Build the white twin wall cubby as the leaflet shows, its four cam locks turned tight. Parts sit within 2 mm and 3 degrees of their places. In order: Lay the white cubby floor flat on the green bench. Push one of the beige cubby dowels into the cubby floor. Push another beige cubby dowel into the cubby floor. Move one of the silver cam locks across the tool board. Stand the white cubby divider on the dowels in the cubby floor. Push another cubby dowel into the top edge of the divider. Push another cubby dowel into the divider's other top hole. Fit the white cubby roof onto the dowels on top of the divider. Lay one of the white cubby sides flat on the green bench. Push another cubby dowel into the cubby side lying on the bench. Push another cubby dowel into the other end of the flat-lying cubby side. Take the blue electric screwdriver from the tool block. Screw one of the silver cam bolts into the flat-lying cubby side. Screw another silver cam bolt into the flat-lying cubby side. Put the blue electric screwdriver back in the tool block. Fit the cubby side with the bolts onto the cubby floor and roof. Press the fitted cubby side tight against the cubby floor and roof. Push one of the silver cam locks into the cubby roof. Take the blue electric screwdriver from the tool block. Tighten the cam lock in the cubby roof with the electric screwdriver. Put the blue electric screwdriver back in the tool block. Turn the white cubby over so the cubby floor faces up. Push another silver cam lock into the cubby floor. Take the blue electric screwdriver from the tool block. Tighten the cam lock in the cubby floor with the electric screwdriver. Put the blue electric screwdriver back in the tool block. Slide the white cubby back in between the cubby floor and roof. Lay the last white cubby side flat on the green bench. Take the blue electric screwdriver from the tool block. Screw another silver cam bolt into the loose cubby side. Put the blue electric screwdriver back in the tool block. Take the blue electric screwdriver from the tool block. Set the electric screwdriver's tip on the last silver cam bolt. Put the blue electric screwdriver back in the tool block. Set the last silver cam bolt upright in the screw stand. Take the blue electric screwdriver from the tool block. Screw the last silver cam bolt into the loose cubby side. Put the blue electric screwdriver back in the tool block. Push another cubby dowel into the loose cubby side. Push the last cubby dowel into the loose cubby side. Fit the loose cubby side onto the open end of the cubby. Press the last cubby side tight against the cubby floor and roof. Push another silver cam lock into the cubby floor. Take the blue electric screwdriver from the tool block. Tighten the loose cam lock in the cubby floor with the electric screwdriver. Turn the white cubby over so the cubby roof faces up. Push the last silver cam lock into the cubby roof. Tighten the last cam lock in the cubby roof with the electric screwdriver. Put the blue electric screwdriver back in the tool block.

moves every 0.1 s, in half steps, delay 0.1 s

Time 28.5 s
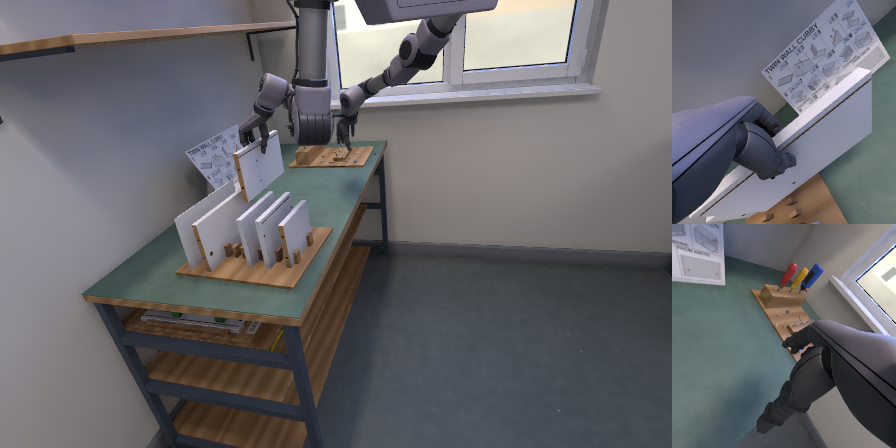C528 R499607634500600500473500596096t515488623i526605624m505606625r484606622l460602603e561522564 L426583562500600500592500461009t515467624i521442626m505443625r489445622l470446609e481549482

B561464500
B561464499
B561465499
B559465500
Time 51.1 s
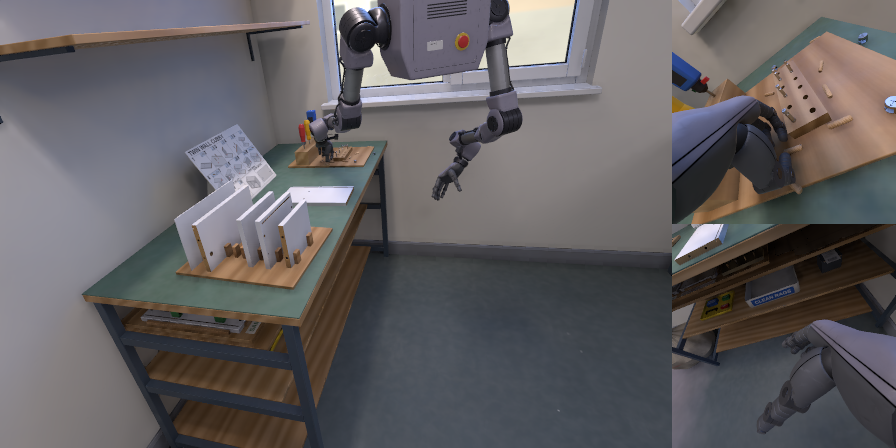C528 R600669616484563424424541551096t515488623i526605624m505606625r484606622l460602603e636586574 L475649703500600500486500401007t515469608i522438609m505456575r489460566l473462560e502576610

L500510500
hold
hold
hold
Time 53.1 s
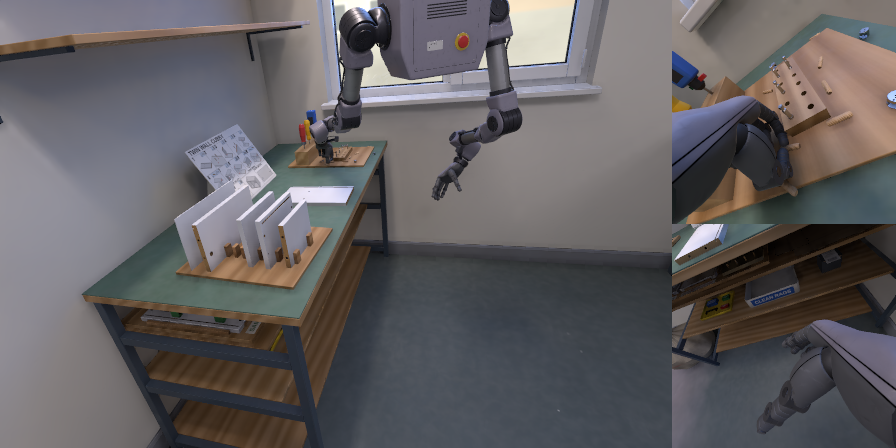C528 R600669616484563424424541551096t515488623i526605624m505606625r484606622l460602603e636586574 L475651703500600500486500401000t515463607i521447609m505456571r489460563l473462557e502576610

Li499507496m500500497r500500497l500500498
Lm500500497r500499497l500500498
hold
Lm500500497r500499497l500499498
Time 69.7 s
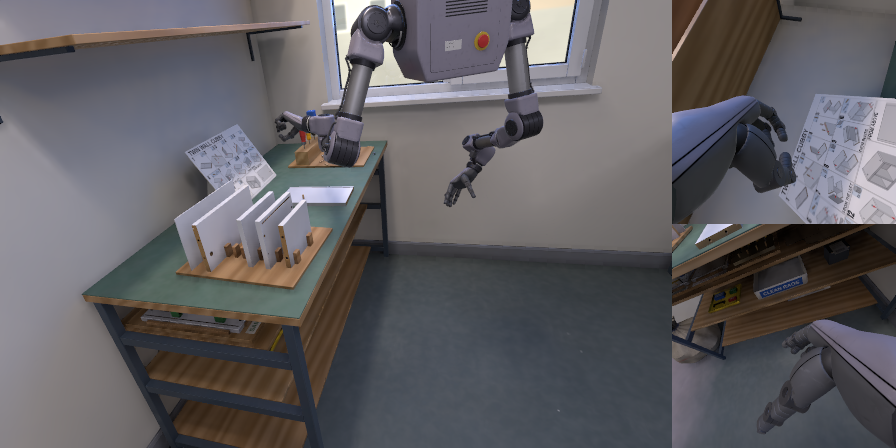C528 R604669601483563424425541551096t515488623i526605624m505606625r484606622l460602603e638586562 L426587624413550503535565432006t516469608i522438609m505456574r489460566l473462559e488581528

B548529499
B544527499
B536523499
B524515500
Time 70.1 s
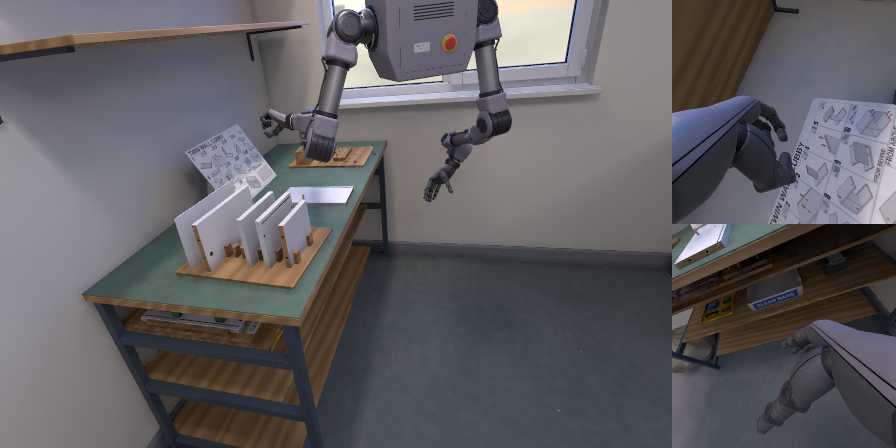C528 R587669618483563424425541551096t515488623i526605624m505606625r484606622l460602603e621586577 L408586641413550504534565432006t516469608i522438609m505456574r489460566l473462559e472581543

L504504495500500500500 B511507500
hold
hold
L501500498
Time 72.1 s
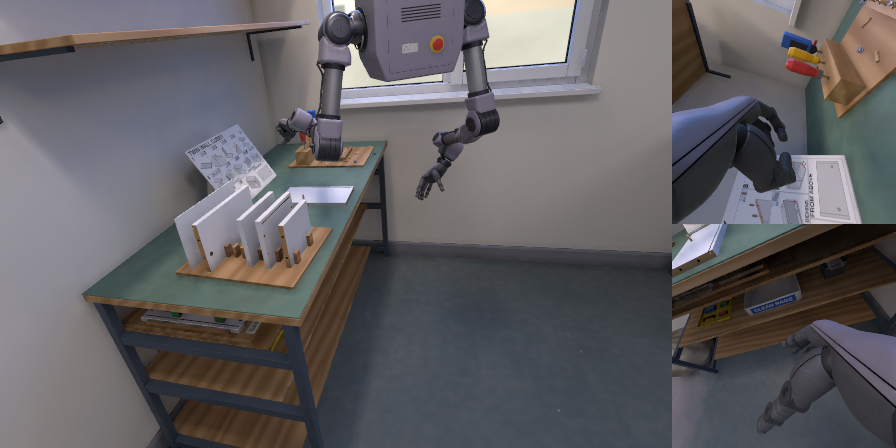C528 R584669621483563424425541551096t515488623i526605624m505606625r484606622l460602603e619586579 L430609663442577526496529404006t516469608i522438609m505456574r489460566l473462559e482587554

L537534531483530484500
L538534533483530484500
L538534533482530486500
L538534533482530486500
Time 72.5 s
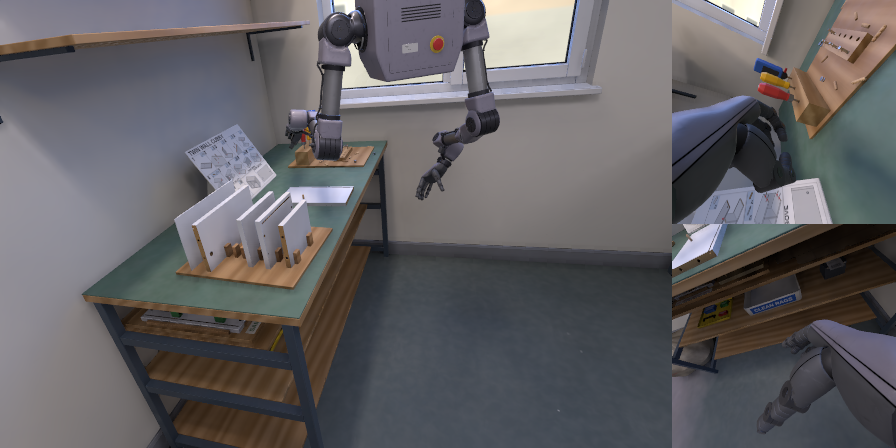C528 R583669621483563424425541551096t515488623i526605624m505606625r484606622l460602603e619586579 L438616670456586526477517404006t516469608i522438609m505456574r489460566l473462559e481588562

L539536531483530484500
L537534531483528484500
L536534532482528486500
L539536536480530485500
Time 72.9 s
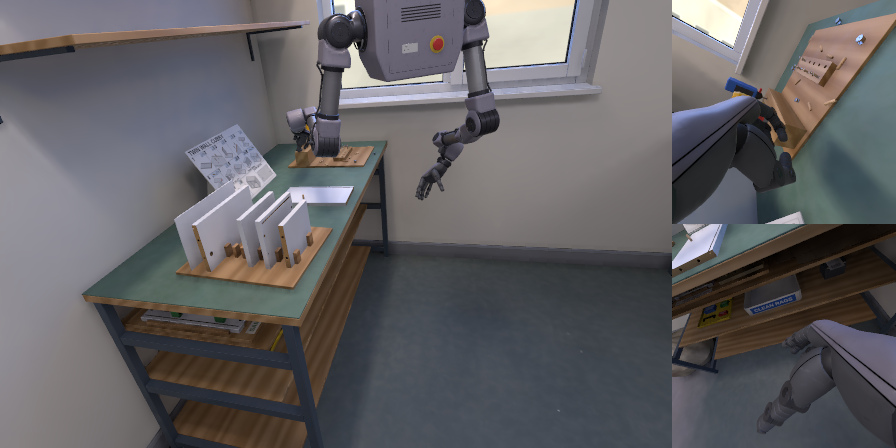C528 R583669621483563424425541551096t515488623i526605624m505606625r484606622l460602603e619586579 L447624677471593522458509410006t516469608i522438609m505456574r489460566l473462559e480588574

L537534535482530486500
L537536535483530484500
L538536533482528486500
L538534533482528486500
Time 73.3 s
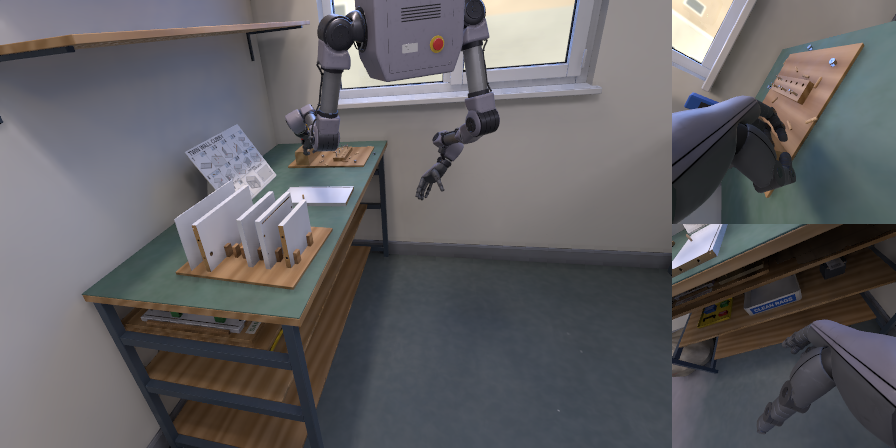C528 R584669621483563424425541551096t515488623i526605624m505606625r484606622l460602603e619586579 L456633685485598514439503421006t516469608i522438609m505456574r489460566l473462559e479586589

L539534536482528486500
L534532533484526487500
L530528527486524488500
L523518518490516492500
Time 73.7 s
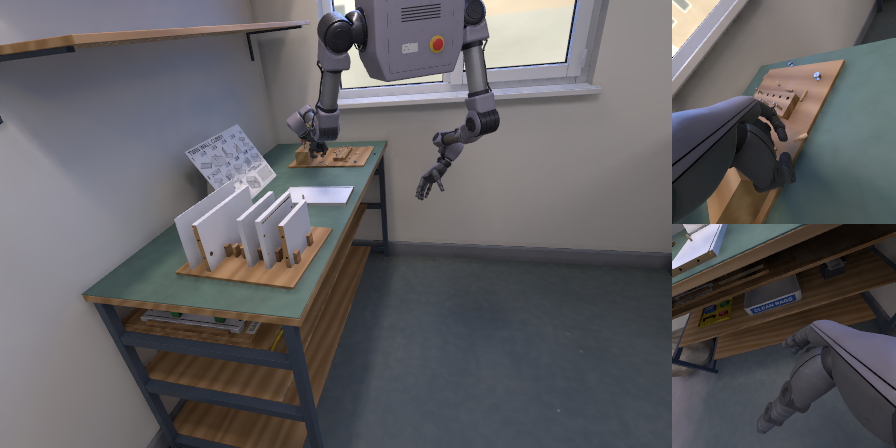C528 R584669621483563424425541551096t515488623i526605624m505606625r484606622l460602603e619586579 L464640691497600504425500434006t516469608i522438609m505456574r489460566l473462559e479580606

L513510510495508496500
L507506503496504498500
hold
hold
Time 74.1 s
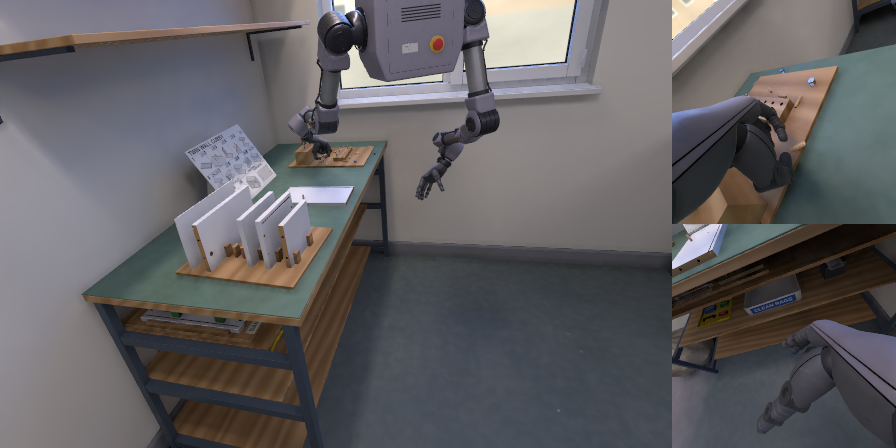C528 R584669621483563424425541551096t515488623i526605624m505606625r484606622l460602603e619586579 L467642693500600500420500439006t516469608i522438609m505456574r489460566l473462559e480578611

hold
hold
hold
L507516505502486501500
L513532510502472501500
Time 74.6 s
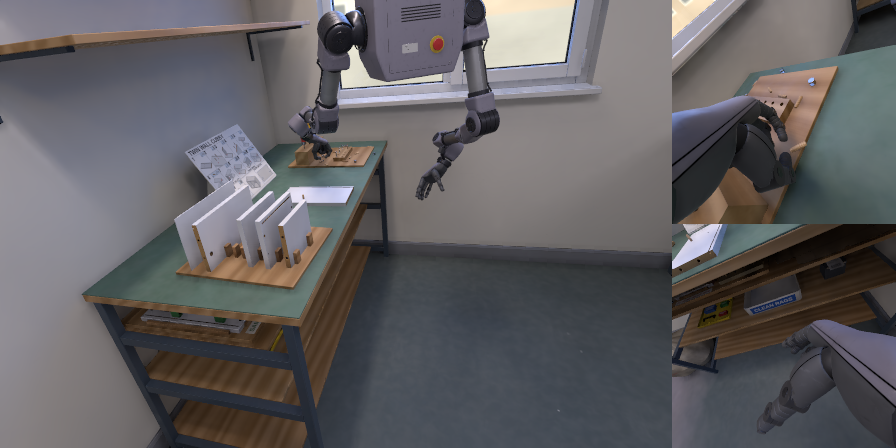C528 R583669621483563424425541551096t515488623i526605624m505606625r484606622l460602603e619586579 L467643694500600500423500436006t516469608i522438609m505456574r489460566l473462559e480578610

L512534507500476500500
L507530505500488500500
L501526503
L500522500
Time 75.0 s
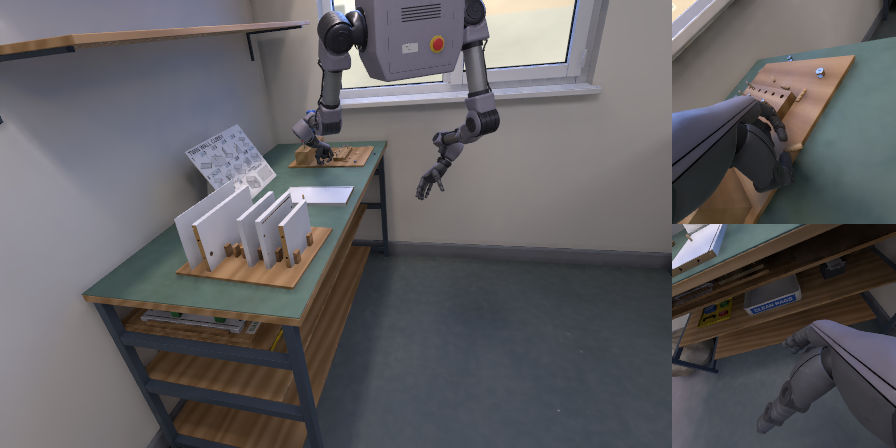C528 R583669621483563424425541551096t515488623i526605624m505606625r484606622l460602603e619586579 L469650695500600500431500428006t516469608i522438609m505456574r489460566l473462559e483579610

hold
L500504500
Li500500501
L500502500500498500500
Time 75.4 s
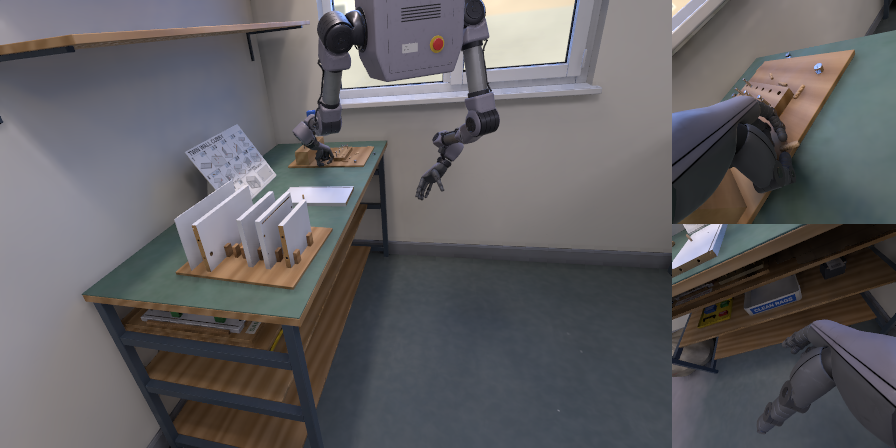C528 R583669621483563424425541551096t515488623i526605624m505606625r484606622l460602603e619586579 L469651695500600500431500428006t516469608i522438609m505456574r489460566l473462559e483578610

Lt500497499i500503499m500500499r500499499l500500499
L500504500500500500500t501494498i500506498m500500497r500500497l500500497
hold
Lt500496499i500502499m500500497r500500497
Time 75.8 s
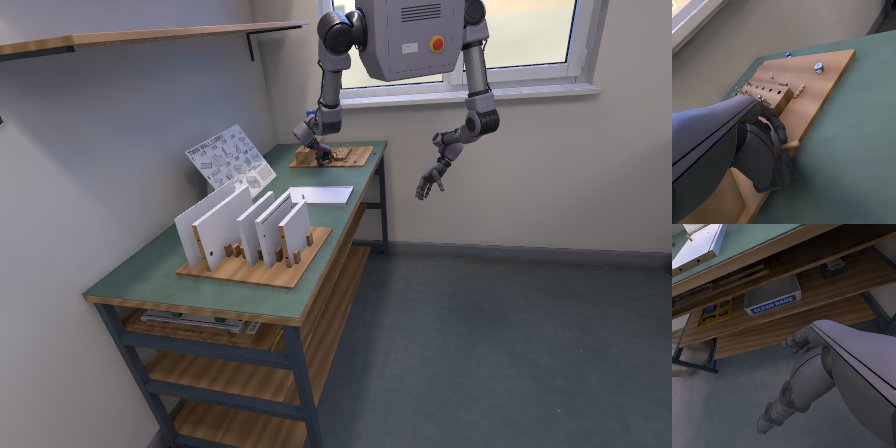C528 R583669621483563424425541551096t515488623i526605624m505606625r484606622l460602603e619586579 L469651695500600500431500428000t516465606i522443607m505456572r489460564l473462557e483578610

Lt499501501i500498501m500500497r500500497l500500498
L501502498i500497501m500500497l500500498
Lt499503502i500497502r500499498l500499498
L500504500i500497502r500499500l500499500
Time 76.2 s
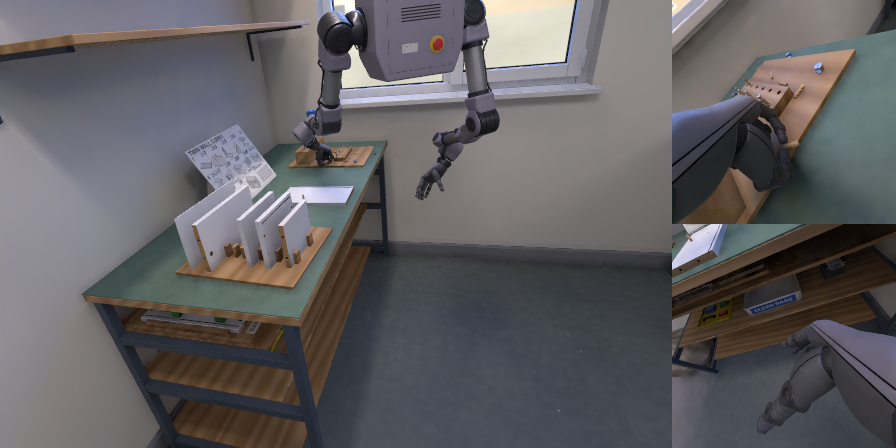C528 R583669621483563424425541551096t515488623i526605624m505606625r484606622l460602603e619586579 L469651695500600500431500428000t516464607i522442608m505456568r489460561l473462555e483578610

Lm500500501r500499501l500500501
Lt499503502i500497502m500500502r500500502l500501502
Lm500500503r500500502l500501502
Lt500501501i500500501r500501502
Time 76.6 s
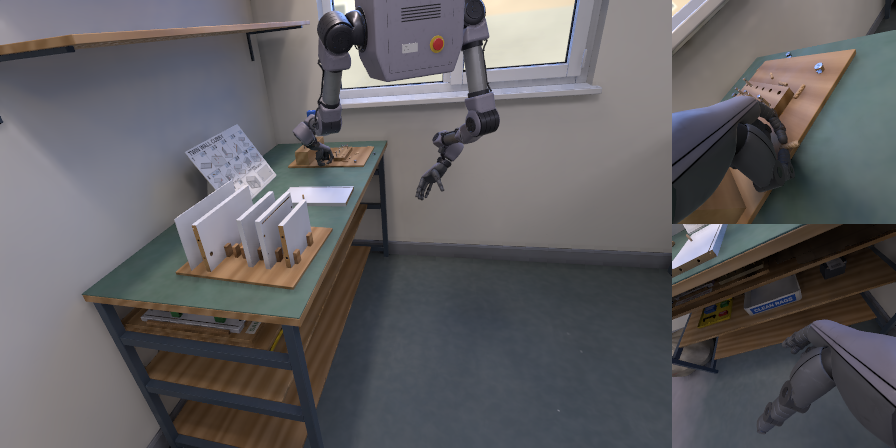C528 R584669621483563424425541551096t515488623i526605624m505606625r484606622l460602603e619586579 L469651695500600500431500428000t516465607i522442608m505456570r489459562l473462556e483578611

Lt500498500i500503500r500500501
Lt500495499i499505499m500500498r500500498l500499498
Lt500494498i499506498m500500497
L499504497t500494498i499506498m500500497r500500497
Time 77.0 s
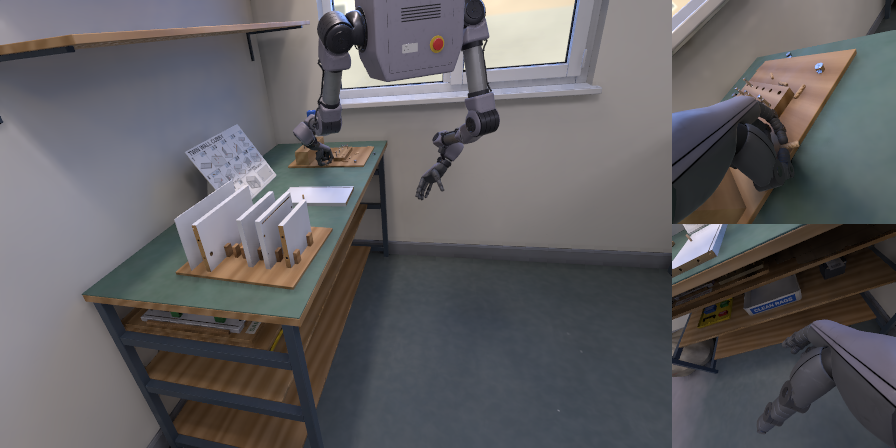C528 R583669621483563424425541551096t515488623i526605624m505606625r484606622l460602603e619586579 L469651695500600500431500428000t516463606i522445607m505456569r489459561l473461555e483578611

Lm500500497r500500497l500499498
Lt501495499m500500497
Lt501494499i499506498m500500497r500499497l500499498
Lm500500497l500499498
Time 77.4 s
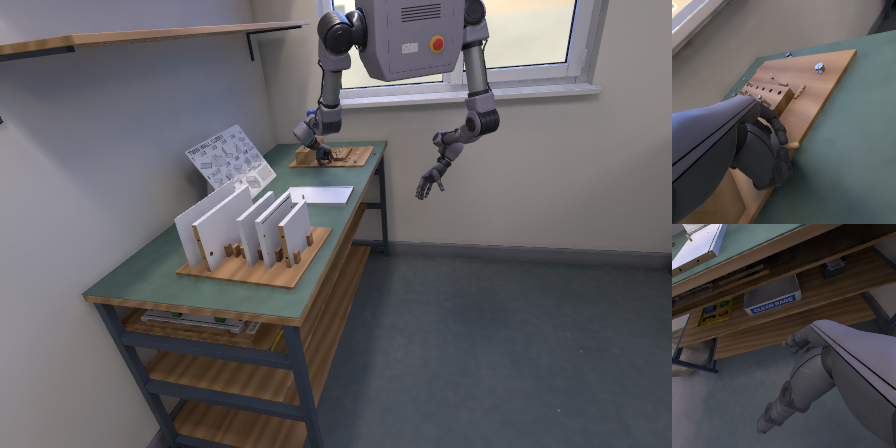C528 R584669621483563424425541551096t515488623i526605624m505606625r484606622l460602603e619586579 L469651695500600500431500428000t515462607i522445608m505456566r488459558l472460553e483578611

L499502497t501494498r500499498
L500492496m500499498r500499499l500500498
L499478497i499507496r500499499l500500499
L498466499
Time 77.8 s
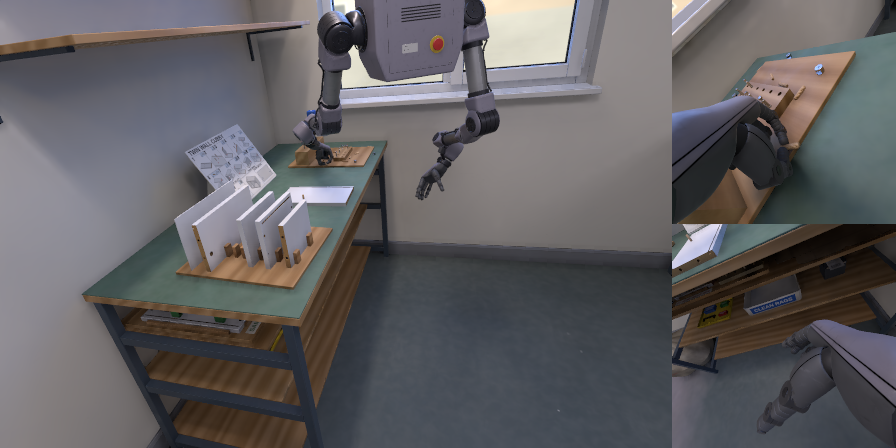C528 R584669621483563424425541551096t515488623i526605624m505606625r484606622l460602603e619586579 L469649695500600500431500428000t515461607i522445609m505456563r488458556l472460551e483579609

L500464500
L500474500
L500486500
L500492500
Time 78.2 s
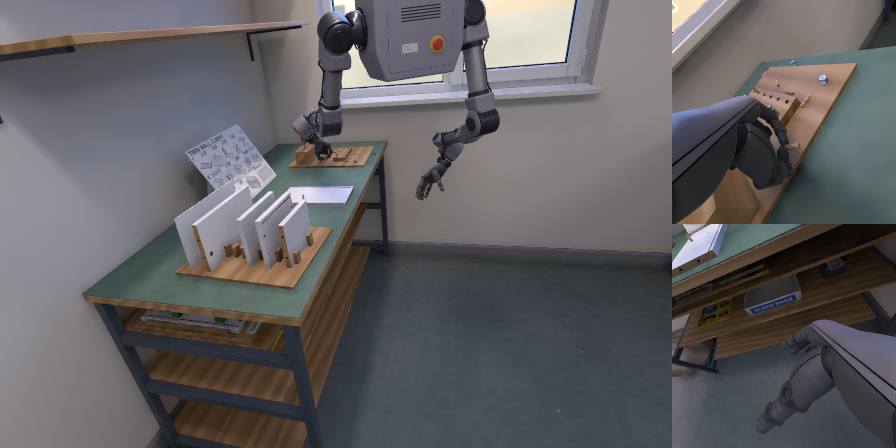C528 R584669621483563424425541551096t515488623i526605624m505606625r484606622l460602603e619586579 L469643695500600500431500428000t515461607i522445609m505455563r488457556l472460551e483580608

hold
hold
hold
hold
L501498492512500507500
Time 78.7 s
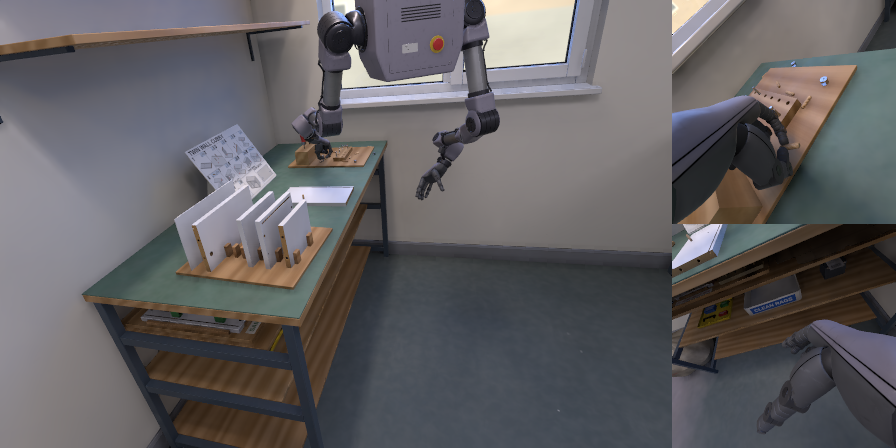C528 R584669621483563424425541551096t515488623i526605624m505606625r484606622l460602603e619586579 L469643695500600500431500428000t515461607i522445609m505455563r488457556l472460551e483580608

L501494483526502515500t502493497i499508495
L502494475532502517500
L499492476532500517500
L500492478532500517500
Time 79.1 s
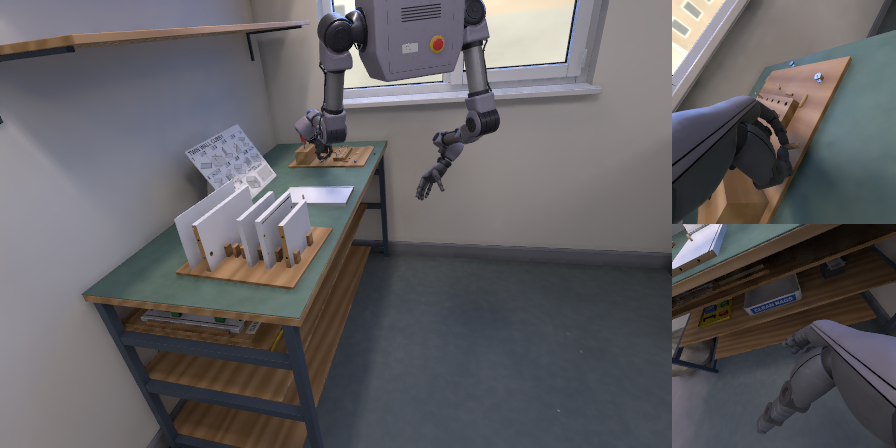C528 R584669621483563424425541551096t515488623i526605624m505606625r484606622l460602603e619586579 L469641691488597521430507429000t515461607i522446609m505455563r488457556l472460551e488586594

L501494477532502517500
L500494478530502517500
L499494480531500519500
L500494478531500519500
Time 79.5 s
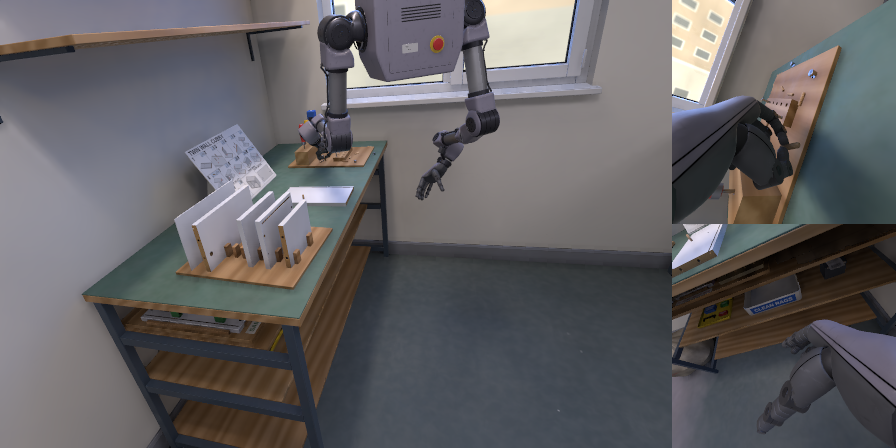C528 R583669621483563424425541551096t515488623i526605624m505606625r484606622l460602603e619586579 L468639688476587542428513432000t515461607i522446609m505455563r488457556l472460551e492589579

L501494477530502517500
L500494478532502517500
L499496480532502517500
L499496480532502517500
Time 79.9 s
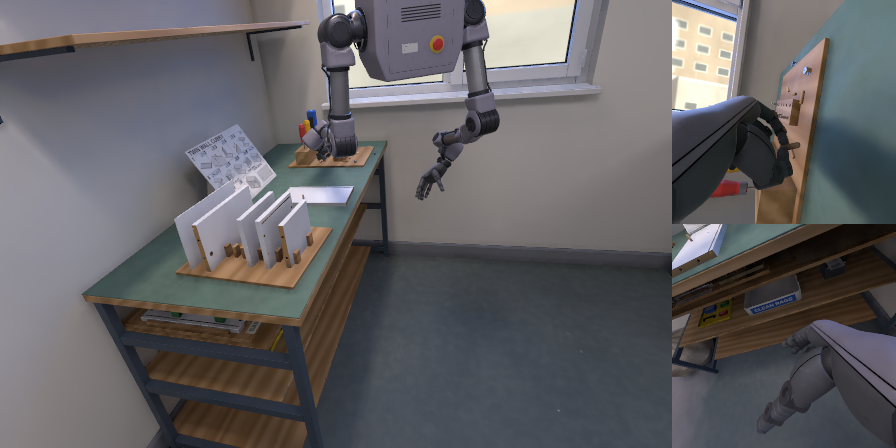C528 R583669621483563424425541551096t515488623i526605624m505606625r484606622l460602603e619586579 L468637684466571561425519436000t515461607i522446609m505455563r488457556l472460551e495590567

L499494480530500517500
L498496480532500517500
L499496480528502516500
L498498488517500511500
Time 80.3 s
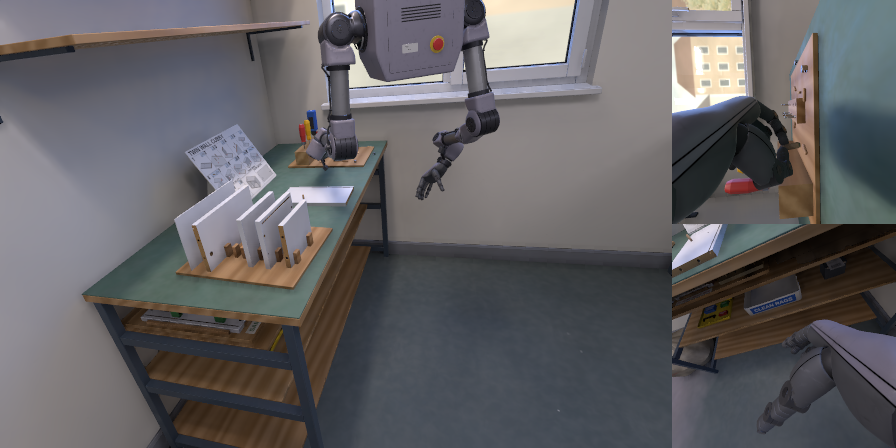C528 R584669621483563424425541551096t515488623i526605624m505606625r484606622l460602603e619586579 L468636680458552575423522441000t515461607i522446609m505455563r488457556l472460551e494589558

L499498497507500505500
L501500503
L500500500
B499500501
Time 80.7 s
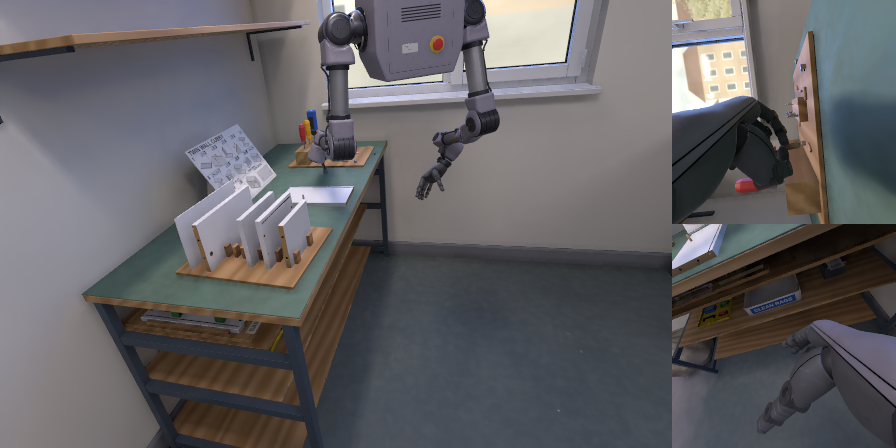C528 R584669621483563424425541551096t515488623i526605624m505606625r484606622l460602603e619586579 L468635680457548576422522441000t515461607i522446609m505455563r488457556l472460551e493589557

B491502508
B478504521
Lt502494498 B463506536
B451508548
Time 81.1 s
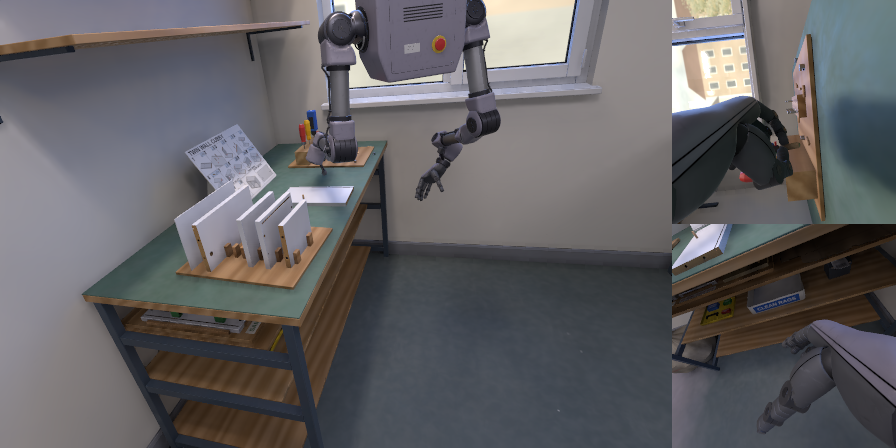C528 R582669615488563424422541547096t515488623i526605624m505606625r484606622l460602603e619586574 L462635667453548574426522437000t515461607i522446609m505455563r488457556l472460551e495589545

B444510554
B444510554
L500500500502500501500 B448508550
B459506540
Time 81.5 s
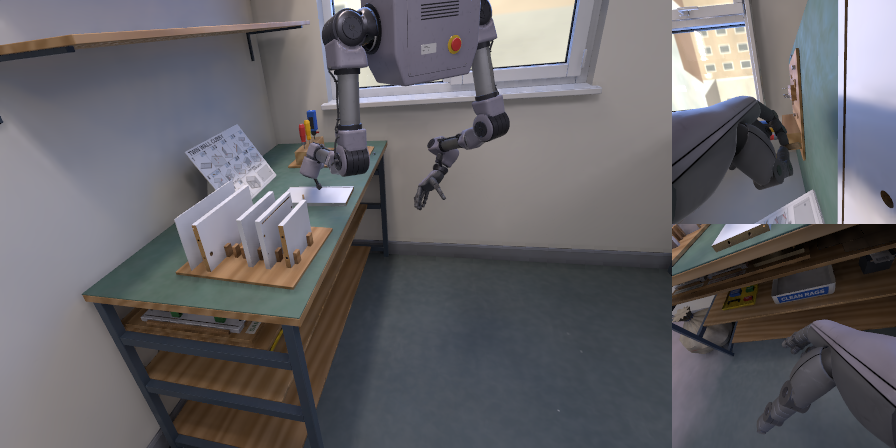C528 R578669593500563422415541534096t515488623i526605624m505606625r484606622l460602603e622586561 L452635626442548565436523426000t516462607i522446609m505455563r488457556l472460551e503589512

B472505527
L499498508 B488502513
hold
hold
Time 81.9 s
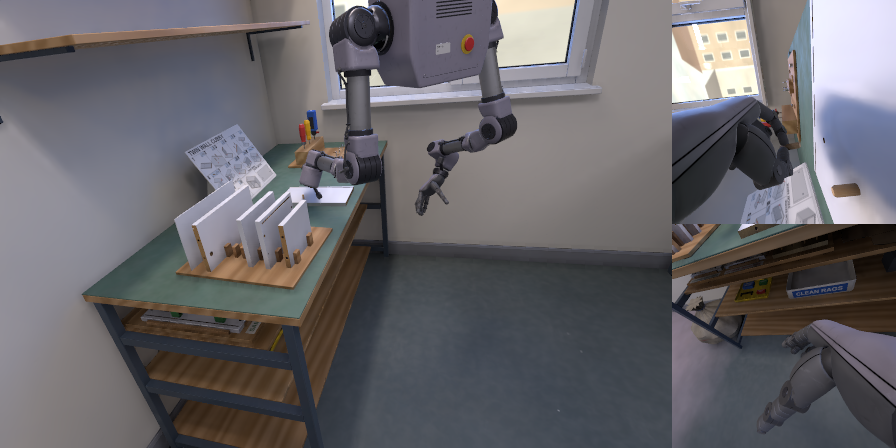C528 R578669587504563423414541529096t515488623i526605624m505606625r484606622l460602603e623586557 L451635613438548562440523423000t516462607i522446609m505455563r488457556l472460551e507589502

hold
hold
hold
hold
